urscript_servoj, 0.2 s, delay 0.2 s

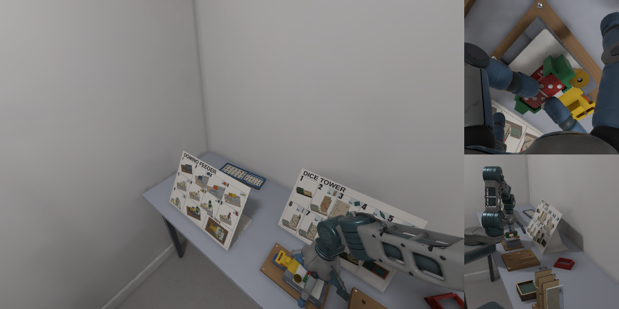R joints 68 -103 6 136 1 39 -34, 339 -4 86, -1 -2 -100, 37 93 -2, 16, tips 0 -17 127, 98 0 156, 0 18 127, -98 0 156. Torso joints 585. Base. Camera 24 188 772, 78 23 -58, 29 -96 0
servoj([1.1857, -1.8009, 0.1066, 2.3771, 0.0103, 0.6730, -0.5849])
rq_move(229)
set_thumb([0.000, -0.017, 0.127])
set_index([0.098, 0.000, 0.156])
set_middle([0.000, 0.018, 0.127])
set_ring([-0.098, 0.000, 0.156])
set_torso([0.585])
set_base([0.000, 0.000, 0.0000])

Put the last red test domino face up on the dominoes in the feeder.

servoj([1.1820, -1.7977, 0.1366, 2.3886, 0.0100, 0.6303, -0.5840])
rq_move(253)
set_thumb([0.000, -0.015, 0.126])
set_middle([0.000, 0.015, 0.124])
set_ring([-0.097, 0.000, 0.156])
